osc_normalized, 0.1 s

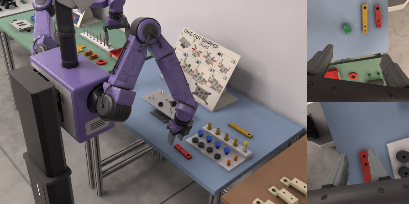R 340 -294 903, 4 28 -96, 99 -13 0, 40. L 446 242 1131, 0 0 -100, -93 37 0, 94. Base. Camera -562 -1171 1938, 55 62 -56, 75 -66 1

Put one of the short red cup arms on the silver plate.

[0.024, -0.101, -0.012, -0.126, 0.012, 0.003, 0.14, 0.000, 0.000, 0.000, 0.000, 0.000, 0.000, -1.00, 0.000, 0.000, 0.000]
